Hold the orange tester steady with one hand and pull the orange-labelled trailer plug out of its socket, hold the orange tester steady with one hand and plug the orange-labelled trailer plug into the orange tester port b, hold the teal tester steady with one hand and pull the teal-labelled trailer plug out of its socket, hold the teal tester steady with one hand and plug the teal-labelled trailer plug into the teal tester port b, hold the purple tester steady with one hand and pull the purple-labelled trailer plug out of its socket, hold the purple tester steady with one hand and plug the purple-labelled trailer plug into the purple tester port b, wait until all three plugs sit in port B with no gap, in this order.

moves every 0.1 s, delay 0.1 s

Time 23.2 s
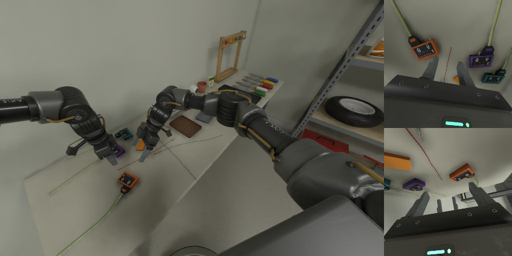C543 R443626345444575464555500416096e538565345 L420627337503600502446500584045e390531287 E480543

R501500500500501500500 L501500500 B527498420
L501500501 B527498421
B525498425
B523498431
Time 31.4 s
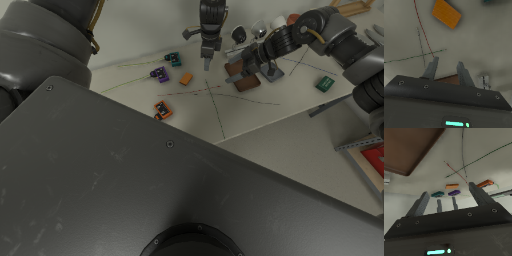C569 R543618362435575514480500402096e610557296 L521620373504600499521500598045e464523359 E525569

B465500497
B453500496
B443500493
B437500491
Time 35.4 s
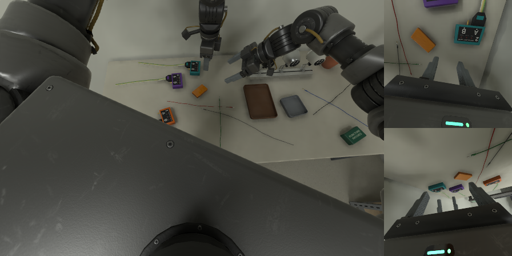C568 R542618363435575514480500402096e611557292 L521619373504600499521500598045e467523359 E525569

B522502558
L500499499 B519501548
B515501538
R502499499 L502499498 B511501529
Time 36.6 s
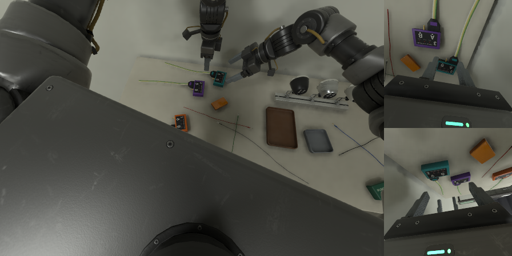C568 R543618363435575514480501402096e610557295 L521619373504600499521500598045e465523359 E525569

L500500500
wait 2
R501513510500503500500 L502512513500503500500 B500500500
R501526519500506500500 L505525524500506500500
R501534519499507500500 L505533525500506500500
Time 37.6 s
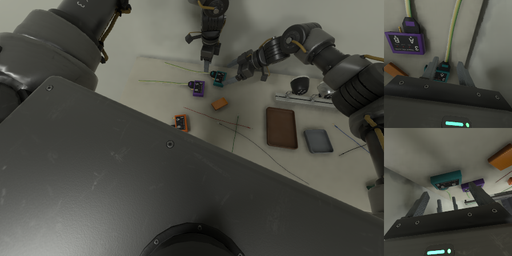C568 R543631369436575519471500404096e604564297 L523632381503600498529501596045e471533359 E525569

hold
hold
hold
hold
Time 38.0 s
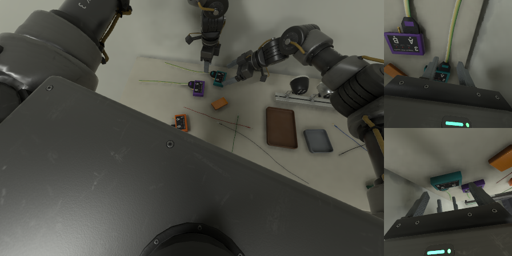C568 R543631370437575519471500404096e604564297 L523632382504600499529500596045e471533359 E525569

R497505500 L503505498502500506500
R494512502 L506511496504500512500
R492519502499500500500 L510516495505501517500
R493520502 L511516496506500518500e558520477
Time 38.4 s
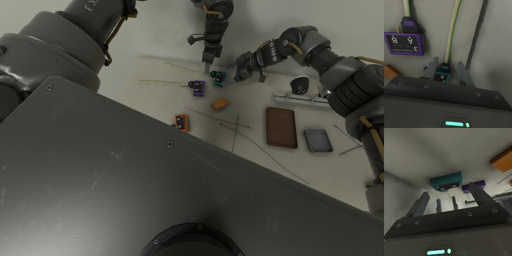C568 R542635370437575519471500404096e601566298 L525635381491600503529500596045e483535356 E525569

R494516502 L509515496504500512500e541522482
R495511501500500500460 L505513497
R497505501500500500460 L502509499
R498502500500500500460 L502507499
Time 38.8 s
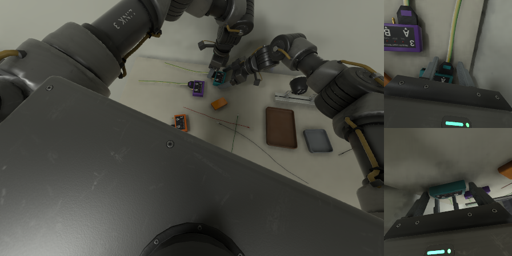C568 R540640371436575519471499404096e596569299 L527640380480598506529500596045e494543351 E525569

R500500500 L504503499
L505501498
R500500500500500500460
R500500500500500500460 L503501498
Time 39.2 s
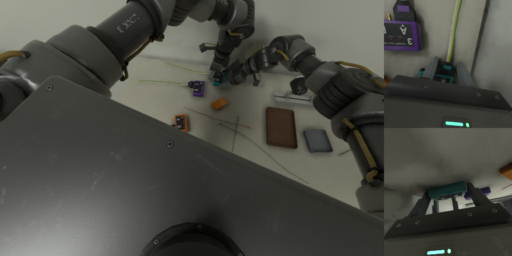C568 R540640371436575519471500404080e597569299 L528641380480598506529500596045e495543350 E525569

R500500500500500500490 L502501499
R500500500500500500490
R499500500500500500490
L501501499500500500460
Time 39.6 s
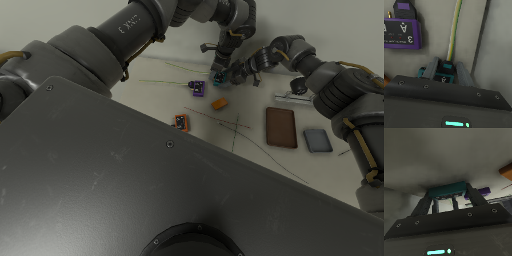C568 R540640371437575519471500404079e597569299 L529641379480598506529500596045e496543350 E525569

L501501500500500500460
L501501500500500500460
L501501500500500500462
hold
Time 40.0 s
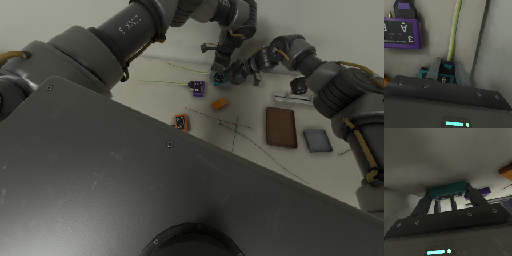C568 R540640371437575519471500404079e597569299 L529641379479598506530500596034e496543349 E525569

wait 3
R500499499 L497500501500500501500
R502499499500500500500 L494500501501499502500
R503499498 L491499502501499503500
R505498498 L490499503501499503500
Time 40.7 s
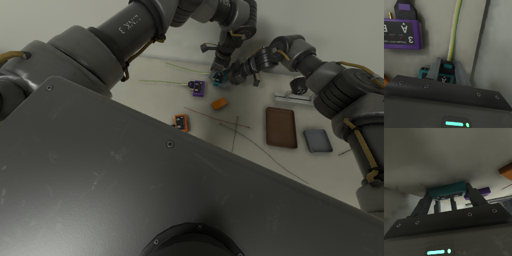C568 R539640370436575519471500404079e597569299 L528641379479597506529500596034e496543349 E525569

R507498498 L489500504501499504500
L488501505
R509500499499501499500 L488501506
R510500499 L487501506502499503500
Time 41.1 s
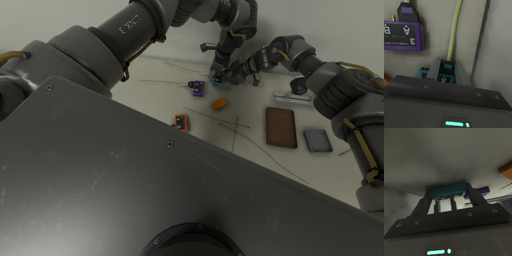C568 R539640370436574519472499404079e597569299 L527641379477597506529501596034e496543349 E525569

R511500498 L487501506
hold
hold
hold
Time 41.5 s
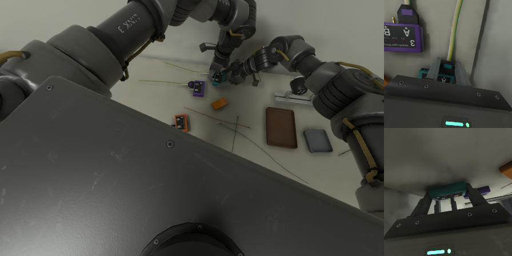C568 R539640371435574519472499404079e597569299 L527641379477597506529501596034e495543350 E525569

hold
L488501506
hold
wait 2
R512500497 L489501506
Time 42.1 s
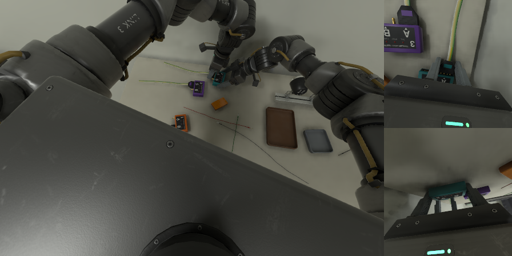C568 R539640371435574519472499404079e597569299 L527641379477597506529501596034e495543350 E525569

L488501506
hold
hold
hold
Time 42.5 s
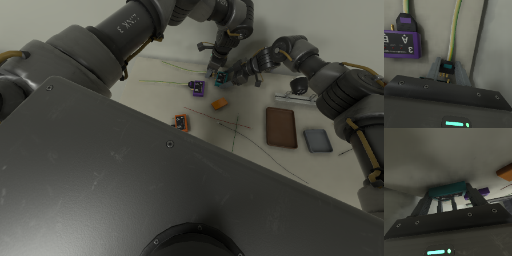C568 R542640370437575519471499404079e599568298 L524641381475597507528500596034e494543350 E525569

hold
R500499500
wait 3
R500499500
hold
hold
R498500501 L496500500499501498500
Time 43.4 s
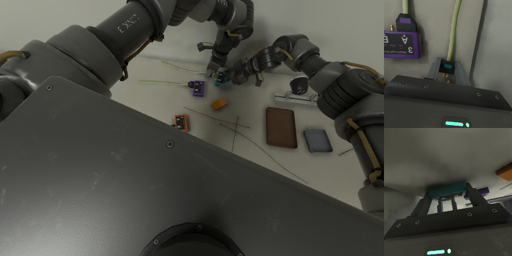C568 R542639370437575519471499404079e599568298 L524641381475596508528500596034e495543350 E525569

R496500503500501500500 L493499498498502496500
R497500506 L491499494499501496500
R499499508 L494499490
R502499508 L496499488500500499500
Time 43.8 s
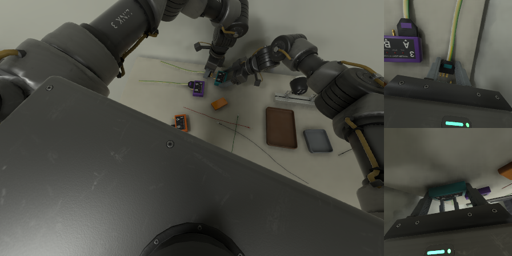C568 R541639372437575519470499405079e596568299 L521641379479598507530500595034e488541354 E525569

R503499507 L499499488
L502500490
L505501494
L508501496
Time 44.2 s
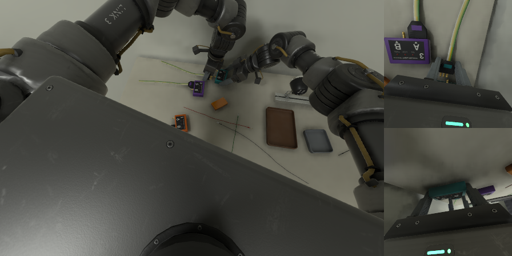C568 R542639374437575519470499405079e593567301 L521641375479598507530500595034e487541354 E525569

L511500496
R500500501 L513500496
R499500501 L512500496500500499500
L508500497
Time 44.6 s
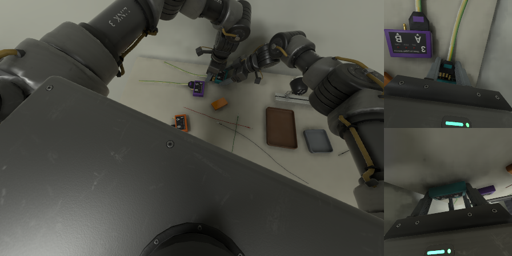C568 R542640374437575519470499405079e592567301 L525641374479598507530500595034e491542352 E525569

L506499498499500498500
hold
R496499501 L504499498
L503500498500500499500
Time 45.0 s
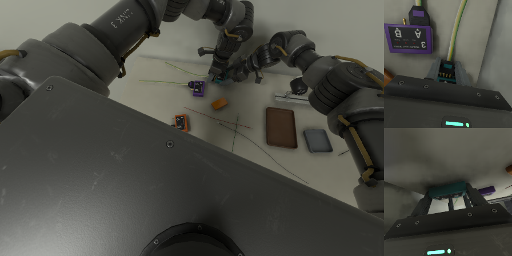C568 R542639374438576519470499405079e593566301 L526641374480598506529500596034e491542352 E525569

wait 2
R494502501 L508500496499500497500
R492505502 L513501495499499495500
R491505502 L514501494498499495500
R491504502 L515501494498499495500
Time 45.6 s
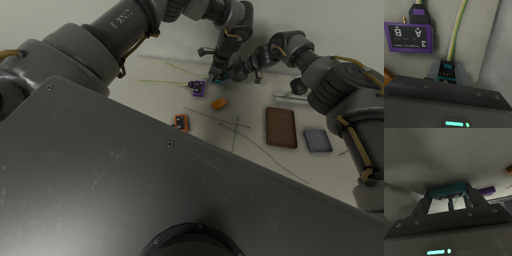C568 R542640374437576519471500404079e592567302 L527641374481598506528500596034e491542352 E525569

R490504502 L515501495498500495500
R489504502 L516501495
R487503502 L516501494
L516501494
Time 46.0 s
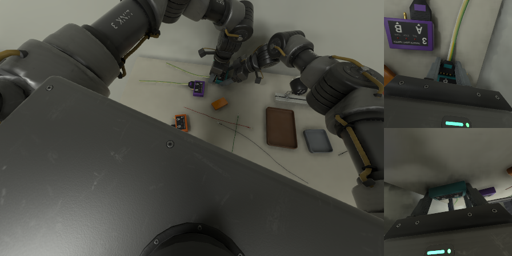C568 R543640375438576519471500404079e592566302 L528641374482598505527500596035e491543352 E525569

hold
L513501495
R487503502
hold
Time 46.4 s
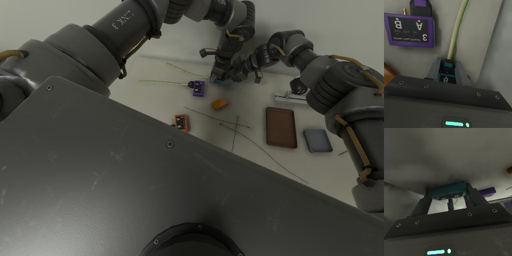C568 R542640375438576519471500404080e591566302 L529641373482598505527500596034e492543352 E525569

hold
R487503503500502501500
R487503503500503499500 L512500495
hold
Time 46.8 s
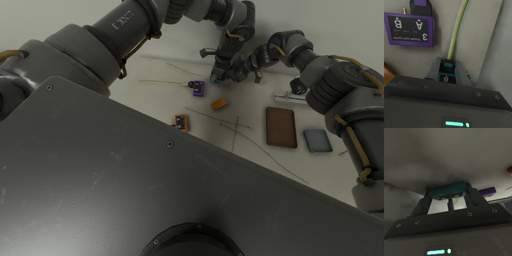C568 R542640375439577519470499405080e591566302 L529641373482598505527500596034e492543352 E525569

R487503503500502500500
hold
hold
R490502502500502501500 L508500497499501498500
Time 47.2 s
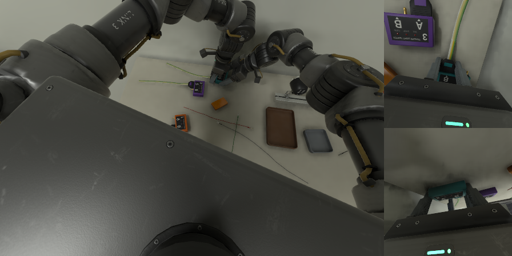C568 R542640374441578519469499405080e591566302 L529641373482598505527500596034e492543352 E525569

R493500501500502500500 L503500499500501500500
R495499500 L499500500500502502500e506496498
R497499500500501501517 L496500501501501503515
L497500500501501502511
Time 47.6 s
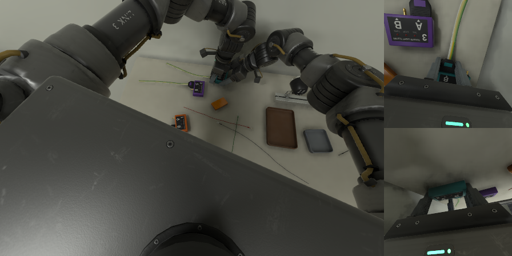C568 R541640374441578519468499405082e592566301 L529641373480598506529500596034e493541351 E525569

L498500500
hold
R500498500 L499498500
R503488499 L497489501
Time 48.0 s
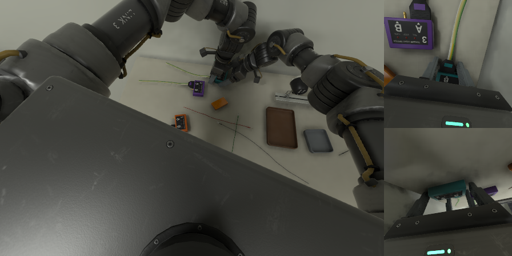C568 R541639374441578519468499405097e592566301 L528641373480598506529500596045e493541351 E525569

R504476498 L494478501
R498465494501498500500 L488466498499498497500
R487461488501495501500 L480461494499495494500
R474466480500492502500 L465465490498493492500
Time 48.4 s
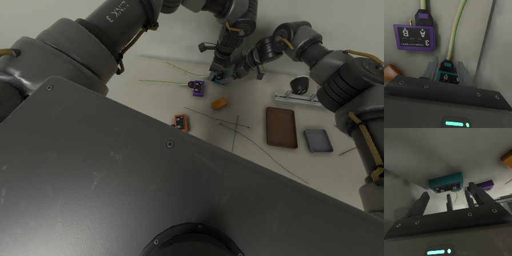C568 R540628372440578519470500405097e598561300 L524630372483598505526499596045e483532355 E525569

R462475474500491502500 L452476487498493491500
R456489469500491502500e503503498 L445490485497493490500e419489517
R456502469500492502500e499510497 L446501485497494490500
R465514474500493502500 L454512486497494492500
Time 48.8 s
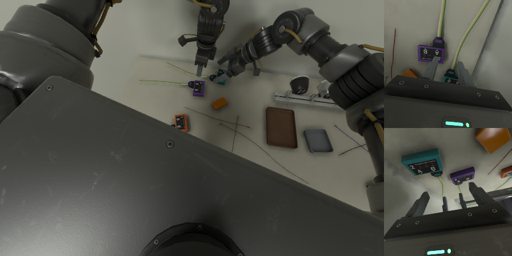C568 R525622361437576512481500402097e600561300 L505624367496600502518499598045e454527361 E525569

R474521481500494502500 L465519489498495493500
R486520490500495502500 L479519494499496495500
R494515495 L490516497499498497500
R499509498 L498509499
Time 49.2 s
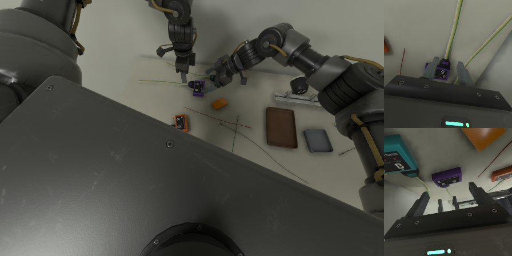C568 R518629356434575508488499401097e597567299 L495630364503600500512499599045e439533362 E525569

L500505499
R500501499501499500500
hold
R499500500500500500500
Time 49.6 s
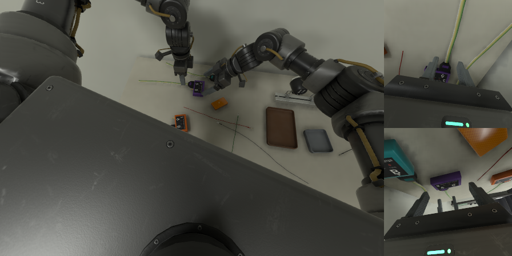C568 R517630356434575507489500401097e597567299 L495632364503600500512500599045e439534362 E525569

hold
hold
R497506501 L504504499501499506500
R493513501 L508509498501499512500
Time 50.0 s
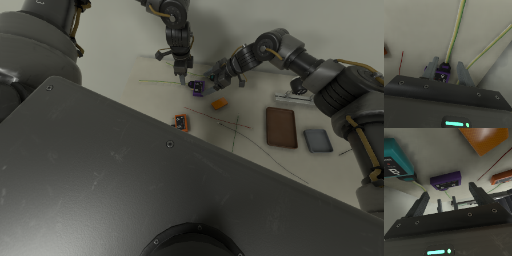C568 R517631356434575508488500401097e596568299 L495632364501600500512500599045e441534362 E525569

R490519502500499500500 L512515497502499517500
R493520502 L511516498502499517500
R494516501 L509515498502499512500
R496511500501500500460 L505512499
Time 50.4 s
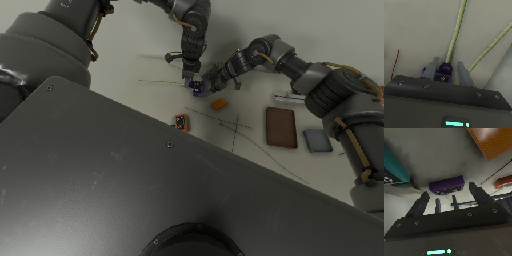C568 R514638356434575507489499401097e591571300 L498637363482598502511500599045e461537361 E525569

R497506500501500500460 L503509499500500501500
R499503500500500500460 L502506499
R500500500500500500460 L504503500
R501500499500500500460 L505501499
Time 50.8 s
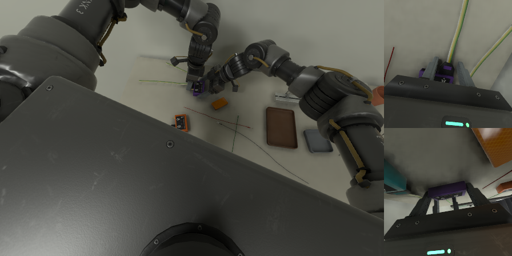C568 R513640357434575507489500401080e590572300 L500641363480598502510500599045e465539361 E525569

R500500499500500500490 L504500499
R500500500500500500490 L503500499
R499500500500500500490
L502500500500500500460
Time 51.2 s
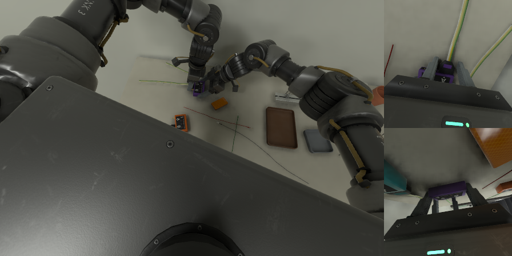C568 R513640356434575507489500401079e591572300 L501641363479598502510500599045e466539361 E525569

L501500500500500500460
L501500499500500500460
R499500500500500500500 L501500500500500500460
R499500500
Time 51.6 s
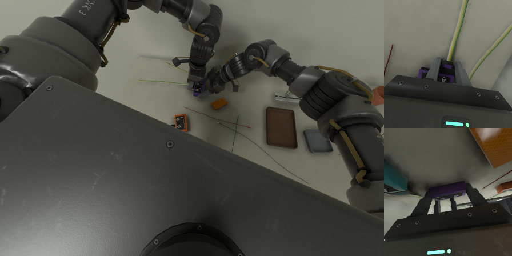C568 R513640357434575507489500401079e591572300 L501641363479598502511500599034e466539361 E525569

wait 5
R500499500 L498500500500499501500
R502499500 L494499501500499502500
R503499500 L491499501500498503500
R505499500 L489500502e500497499
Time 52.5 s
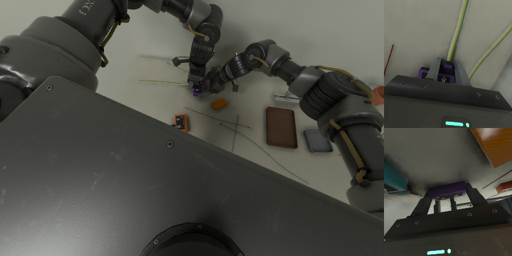C568 R513639357433574507489500401079e590572300 L501641363478598502510500600034e466539361 E525569

Re505499498 L488500502501499504500e501497501
R508499499 L487500502501499504500e500498500
R510499499 L487500503
R511502499 L486503502
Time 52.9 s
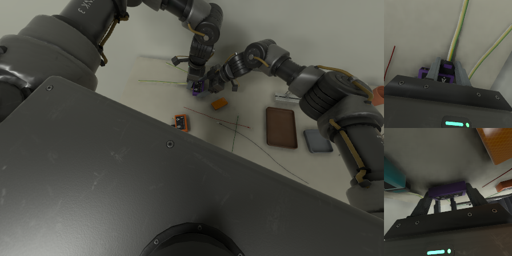C568 R512640356433574507490500401079e590572300 L500641363477597502509500600034e466538361 E525569

L485502504
R512500500
L487502503
hold
